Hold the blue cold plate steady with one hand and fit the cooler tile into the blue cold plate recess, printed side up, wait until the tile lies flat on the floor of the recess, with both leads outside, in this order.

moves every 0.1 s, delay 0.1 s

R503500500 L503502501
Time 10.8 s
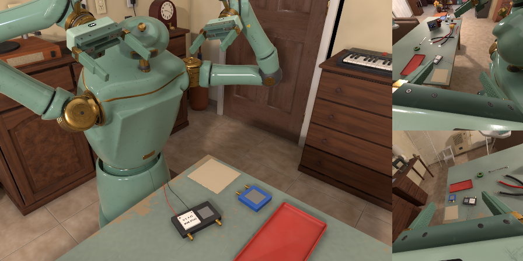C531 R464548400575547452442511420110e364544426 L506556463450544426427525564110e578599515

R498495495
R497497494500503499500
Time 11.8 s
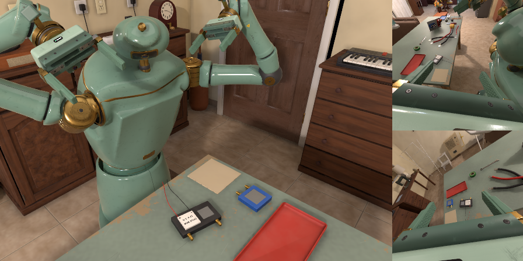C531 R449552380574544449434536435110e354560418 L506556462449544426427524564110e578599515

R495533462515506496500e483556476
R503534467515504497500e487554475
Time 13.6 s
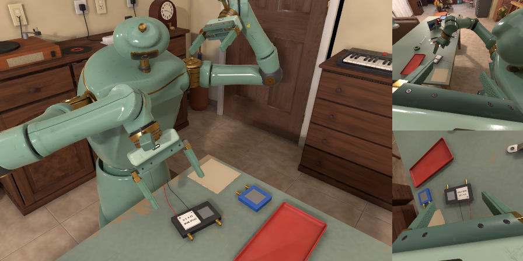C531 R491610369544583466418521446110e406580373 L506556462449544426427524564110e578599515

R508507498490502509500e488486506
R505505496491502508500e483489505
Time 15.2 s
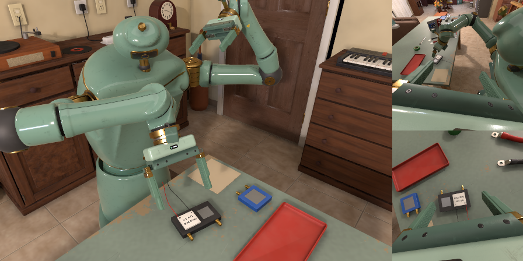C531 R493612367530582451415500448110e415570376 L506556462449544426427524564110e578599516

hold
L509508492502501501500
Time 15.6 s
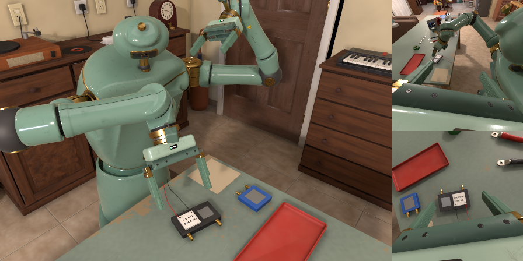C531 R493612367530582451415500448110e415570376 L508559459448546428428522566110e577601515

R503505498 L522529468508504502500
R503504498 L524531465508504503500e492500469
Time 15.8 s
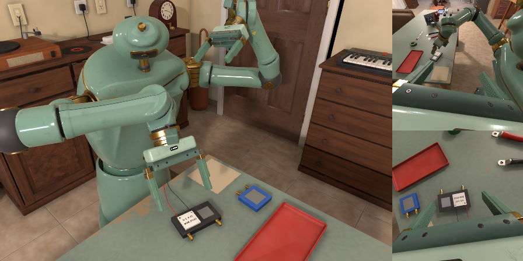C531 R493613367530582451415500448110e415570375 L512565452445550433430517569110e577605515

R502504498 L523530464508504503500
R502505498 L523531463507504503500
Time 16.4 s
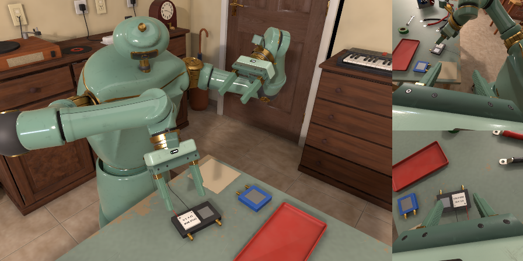C531 R493615367530582451415500448066e415572375 L526584429437554444435503576074e575613509

R502505498 L523530462502500502500
R503505498 L524530462
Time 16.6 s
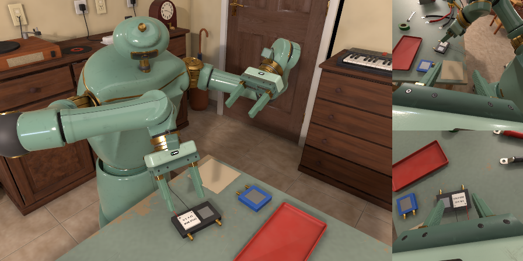C531 R493616366530582451415500448066e415572375 L531590421436554445435500576074e574615506

R503504498 L524530461501499500500e486495466
R502504498 L524530461
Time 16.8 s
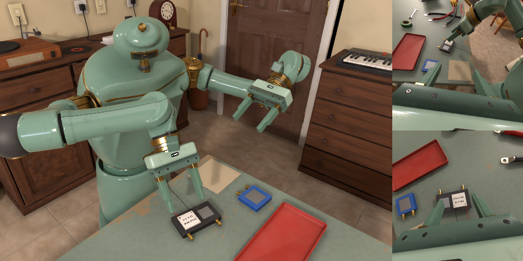C531 R494617366530582451415500448066e415572375 L535596413436554445435499576074e572615502

R502504498 L524531460500498498500
R503505498 L523532461500497497500
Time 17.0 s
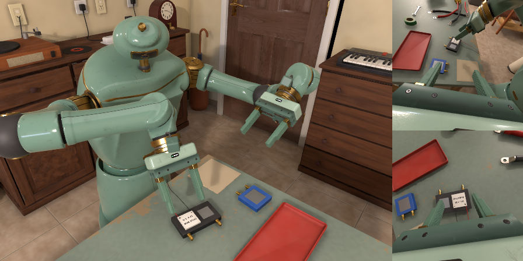C531 R494617366530582451415500448066e415573375 L540602404437555445434500575074e570615497

R503505498 L520533464500497498500
L511532472501498499500
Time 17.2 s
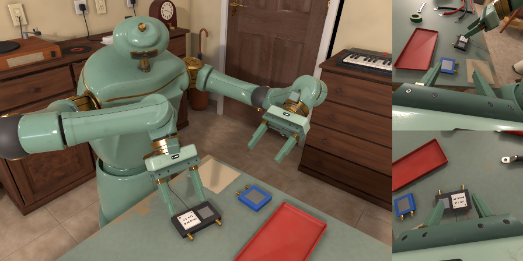C531 R494618366530582451415500448066e415573374 L544609397439555444433501574074e567615493

R502503499 L502529481
R502503499 L499522488501499499500
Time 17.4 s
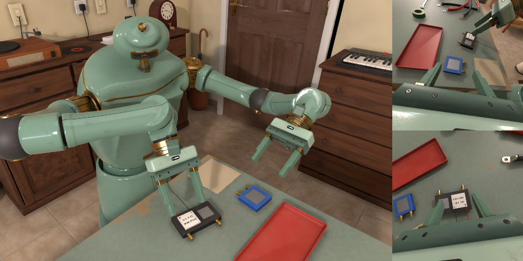C531 R494618366530582451415500448066e415573374 L544615393439556444432500574074e565616490

L499515493
L500509496
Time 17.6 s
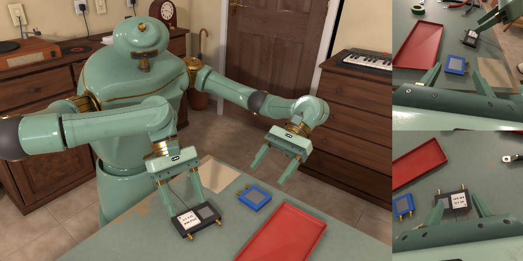C531 R494619366530582451415500448066e415574374 L543618391440557444432500573074e564617489

hold
hold
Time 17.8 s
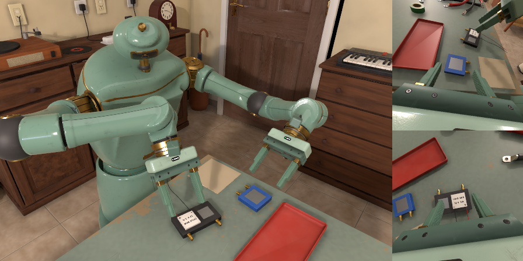C531 R494619366530582451415500448066e415574374 L543619391440557444432500573074e564618489

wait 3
L504503499
L505504498
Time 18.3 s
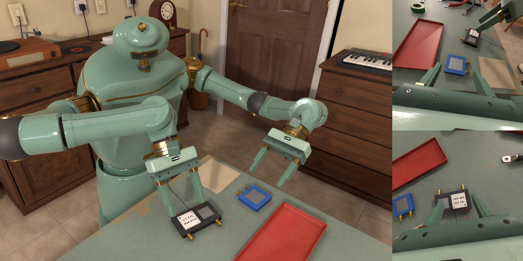C531 R494619366530582451415500448066e415574374 L543619391440557444432500573074e564618489

hold
hold
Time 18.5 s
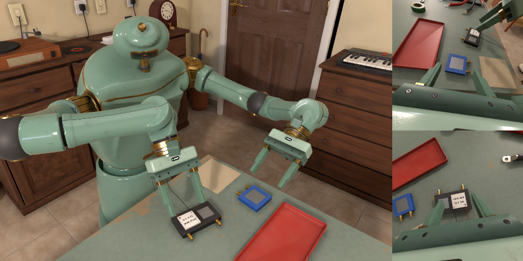C531 R494619366530582451415500448066e415574374 L544620391440557444432500573074e564618489

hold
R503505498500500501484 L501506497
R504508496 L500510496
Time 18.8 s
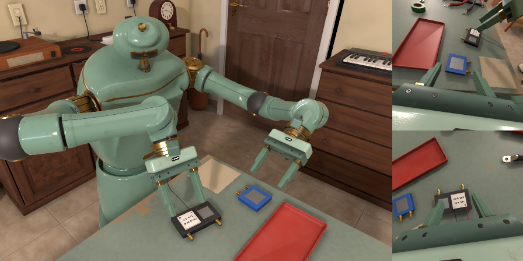C531 R494619366530582451415500448065e416574374 L544620391440557444432501573074e564618489

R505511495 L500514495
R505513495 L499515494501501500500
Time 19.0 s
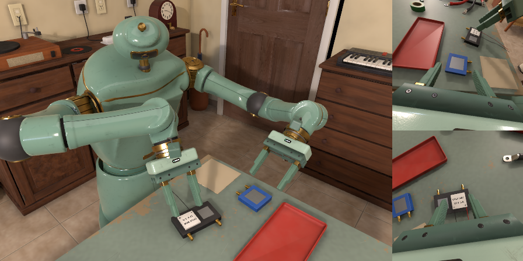C531 R494621365530582451415500448050e416575374 L543622390440557444432500573074e564619489

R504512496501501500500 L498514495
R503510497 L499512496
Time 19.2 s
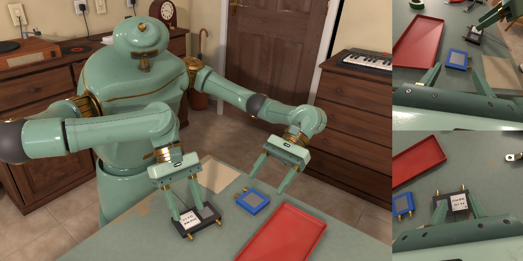C531 R495623364530582451415500448050e417576373 L542625389440557445432500574074e563620488

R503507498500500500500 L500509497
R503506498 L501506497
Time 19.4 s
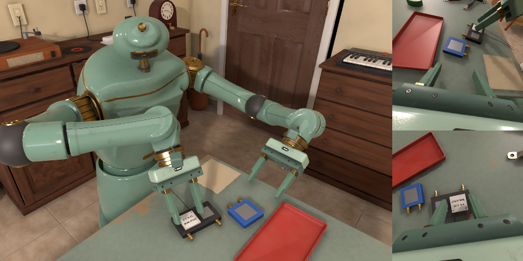C531 R495625364530582451414500449050e417577373 L542626389440557445432500574074e562621487

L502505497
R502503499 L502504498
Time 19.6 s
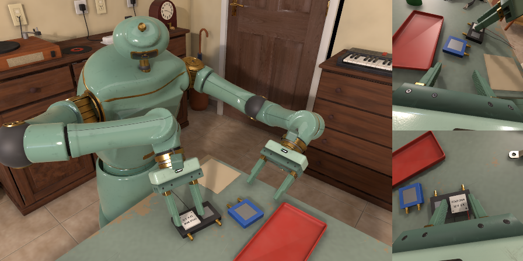C531 R495626364530582451414500448050e417577373 L541627388440557445432500574074e562621487

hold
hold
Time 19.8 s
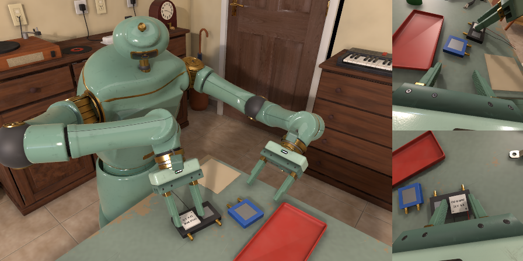C531 R495626364530582451414500448050e417577373 L541627388440557445432500574074e562621487

hold
L503494499
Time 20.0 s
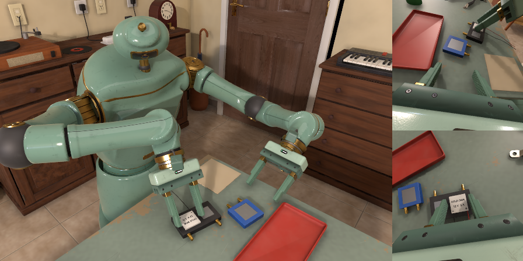C531 R495626364530582451414500448050e417577373 L541627388440557445432500574074e562621487

L502485497
L499482489500503500500
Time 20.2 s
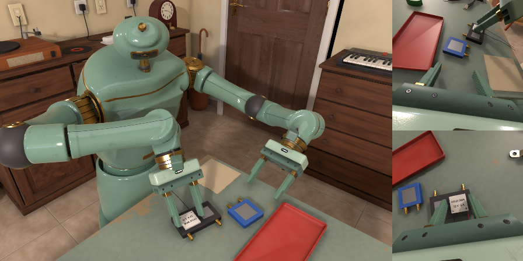C531 R495626364530582451414500448050e417577373 L541624388440557445432500574074e562619487

L496487479500506501500
L493497472500508500500
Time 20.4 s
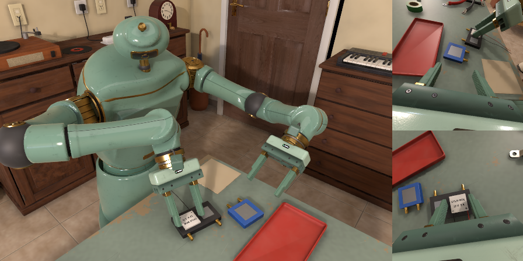C531 R495626364530582451414500448050e417577373 L540620384437557447436500577074e559613481

L491508471500507500500
L492515478500504500500
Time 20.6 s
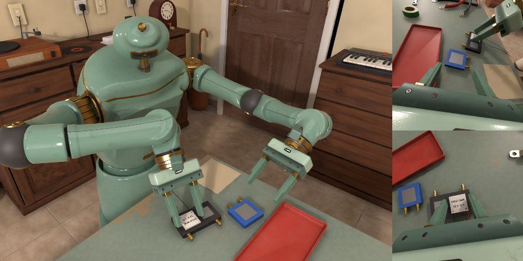C531 R495626364530582451414500448050e417577373 L537621378434556451440500580074e552607473

L495518487
L498516492
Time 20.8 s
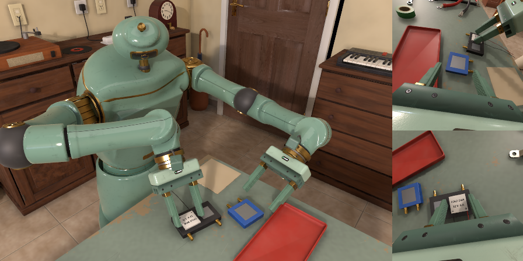C531 R495626364530582451414500448050e417577373 L535624376433557451441500581074e549606470

L500512494
L501511495
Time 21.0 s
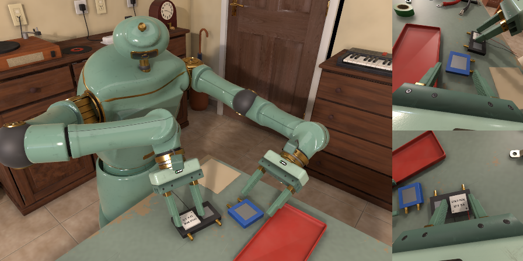C531 R495626364530582451414500448050e417577373 L535625376434556451441501581074e548607470

L501511495
hold
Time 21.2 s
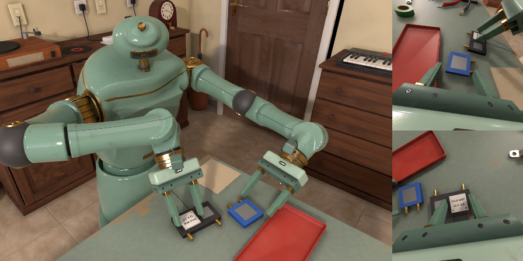C531 R495626364530582451414500448050e417577373 L534626375434556450441502581074e548607470

R503502498
hold
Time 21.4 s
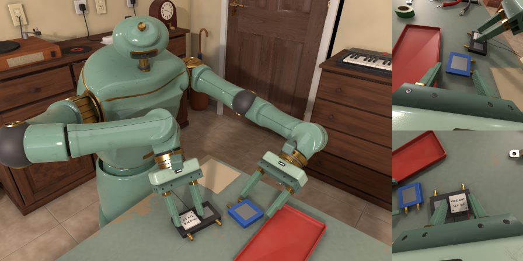C531 R495626364530582451414500448050e417577373 L534626375434556450441503581073e548607470

L502510497
hold
L502506497
L502503497504501501492
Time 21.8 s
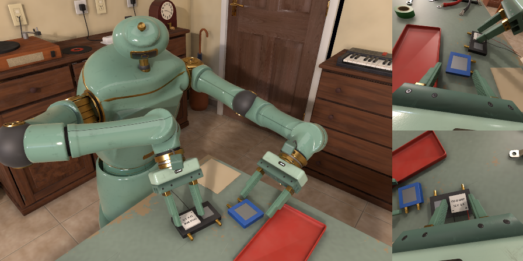C531 R495626364530582451414500448050e417577373 L534626375434556450441502580073e548607470

L502502498
hold
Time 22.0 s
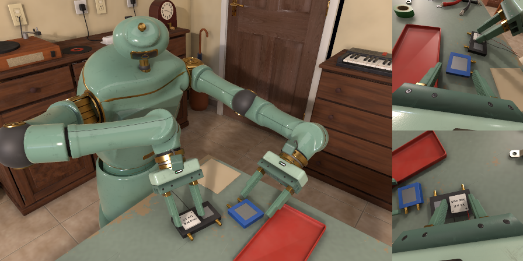C531 R495626364530582451414500448050e417577373 L534625375434557451441501581066e548606469

R502501499 L502504498501500500500
L502505498
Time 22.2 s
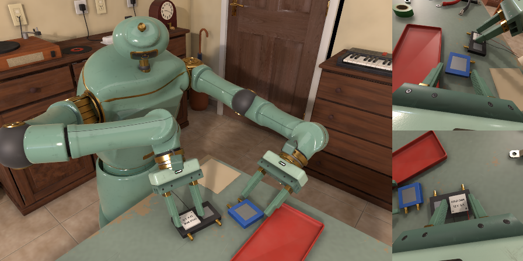C531 R495626364530582451414500448050e417577373 L534625375434557451441501581066e548606469

L502507498
L503509498
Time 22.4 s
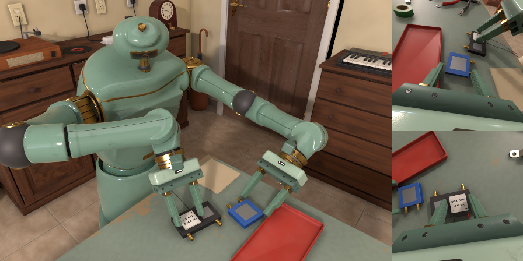C531 R495626364530582451414500448050e417577373 L534625375434557451441502581066e548607470

L503510498
L503511498
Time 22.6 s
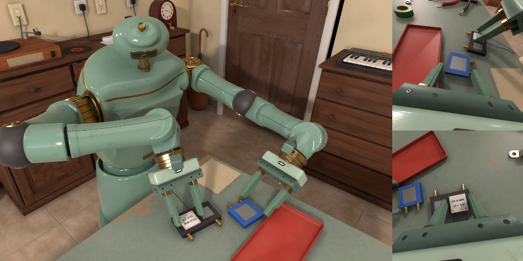C531 R495626364530582451414500448050e417577373 L534626375434556450441502581066e548607470

hold
hold
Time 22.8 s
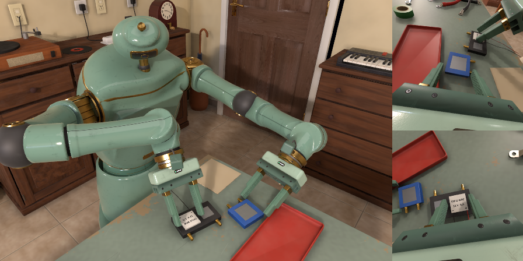C531 R495626364530582451414500448050e417577373 L534626375434556450441503581066e549608470

L503509498503500501512
L503508498504500501524
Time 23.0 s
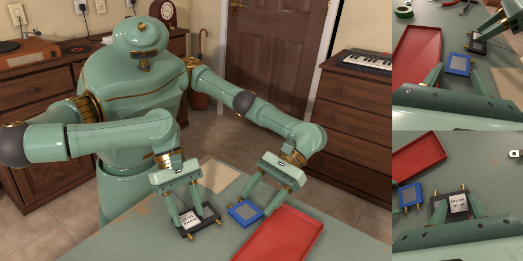C531 R495626364530582451414500448050e417577373 L534626375434556450441503581078e549608470

hold
L504507497503500501500
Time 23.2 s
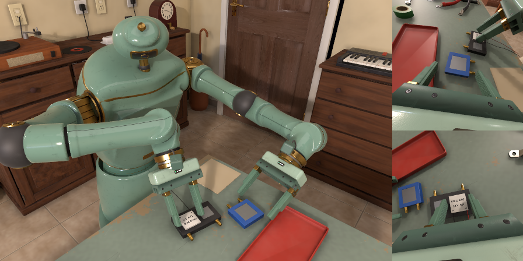C531 R495626364530582451414500448050e417577373 L534626375434556450441502581090e548607470

hold
L503507498
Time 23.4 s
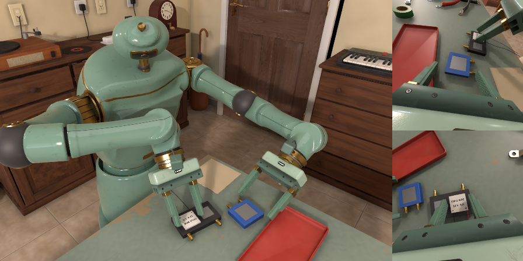C531 R495626364530582451414500448050e417577373 L534626375434556450442502581089e548607470

L503504498
L504502498
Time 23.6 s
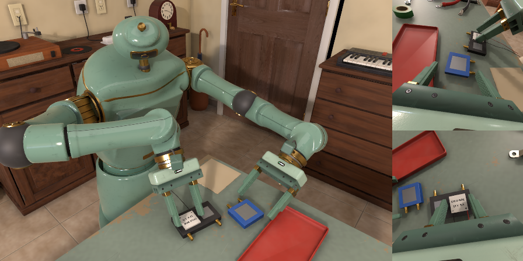C531 R495626364530582451414500448050e417577373 L534626375434556451441502581090e548607470

L503500498
L503498498
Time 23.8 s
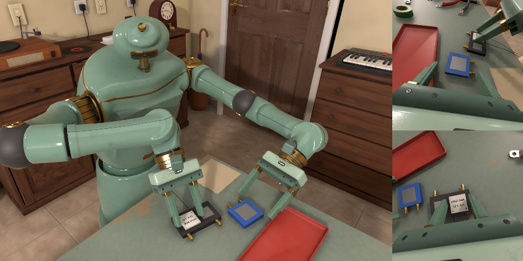C531 R495626364530582451414500448050e417577373 L534625375434557451441501581090e548607470

hold
hold
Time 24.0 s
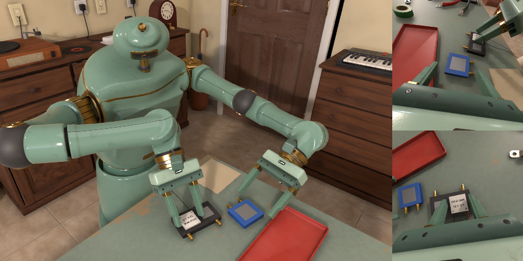C531 R495626364530582451414500448050e417577373 L534624375434557451441501581090e548606470

hold
hold
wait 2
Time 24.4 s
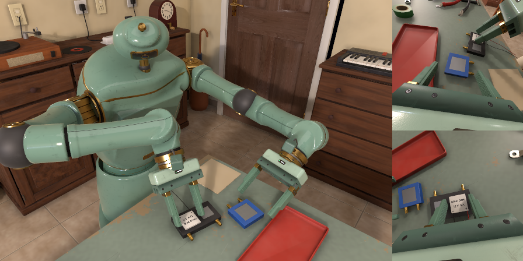C531 R495626364530582451414500448050e417577373 L534624375434557451441500581090e548606470

L502502498
hold
hold
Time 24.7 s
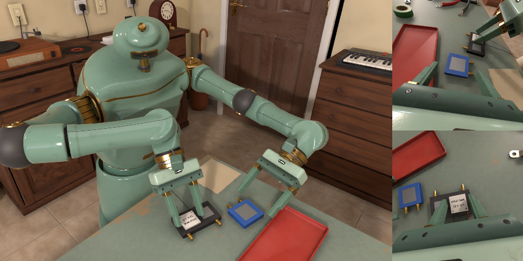C531 R495626364530582451414500448050e417577373 L534624375434557452441500581090e549606470

hold
L503502497500500500478
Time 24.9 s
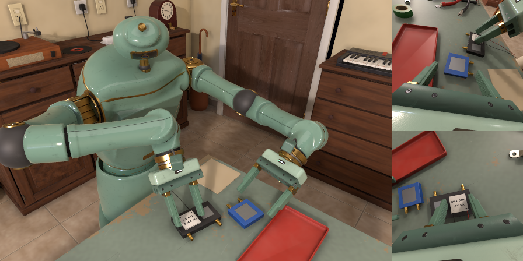C531 R495626364530582451414500448050e417577373 L534624375434557452441500581090e549606470

hold
hold
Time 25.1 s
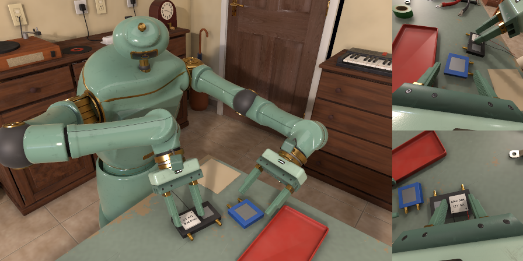C531 R495626364530582451414500448050e417577373 L534624375434557451441501581068e549606470

hold
L504505497501501500500
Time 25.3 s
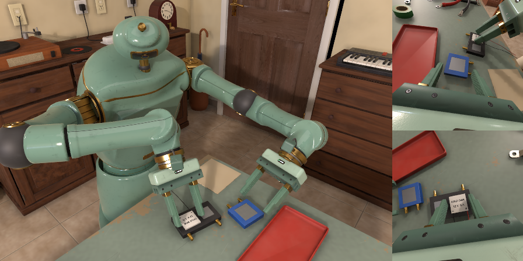C531 R495626364530582451414500448050e417577373 L534624375434557451441501581068e549606470

L504508496
L503509496
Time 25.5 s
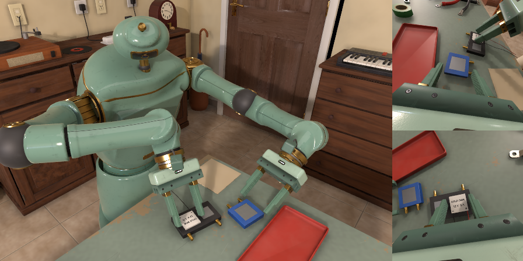C531 R495626364530582451414500448050e417577373 L534625375433557452442500581068e547605469

L503509496
L504507496
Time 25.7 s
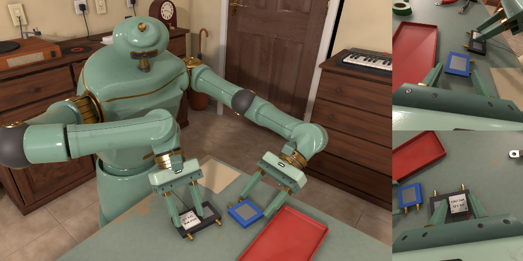C531 R495626364530582451414500448050e417577373 L534627375433557452442500581068e547606469

L503505497
hold
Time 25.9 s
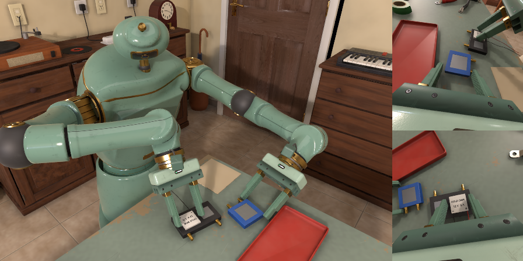C531 R495626364530582451414500448050e417577373 L534627375433557452442500581068e547606469

L504503497
hold
